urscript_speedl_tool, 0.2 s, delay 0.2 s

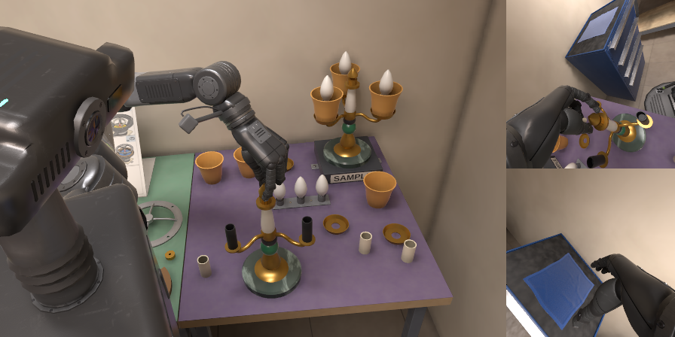R 306 300 -105, 0 100 0, 93 0 37, 96, tips 15 -12 123, 21 106 124, 4 106 125, -13 107 122, -28 104 102. L -21 542 615, 0 100 0, -78 0 62, 4, tips -1 -34 125, 31 -60 125, 6 -45 70, -10 -42 61, -21 -40 55. Base. Camera 811, -5 62 78, 100 8 0

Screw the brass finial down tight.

speedl(in_tool([0.000, 0.000, 0.000, 0.00, 0.00, 0.00]), a=5) # right
rq_move(0) # right
set_thumb([0.000, 0.000, 0.000]) # right
set_index([0.000, 0.000, 0.000]) # right
set_middle([0.000, 0.000, 0.000]) # right
set_ring([0.000, 0.000, 0.000]) # right
set_little([0.000, 0.000, 0.000]) # right
speedl(in_tool([0.000, 0.000, 0.000, 0.00, 0.00, 0.00]), a=5) # left
rq_move(206) # left
set_thumb([0.056, 0.015, -0.002]) # left
set_index([-0.054, -0.016, 0.000]) # left
set_middle([0.000, 0.000, 0.000]) # left
set_ring([0.000, 0.000, 0.000]) # left
set_little([0.000, 0.000, 0.000]) # left
set_base([0.000, 0.000, 0.00])
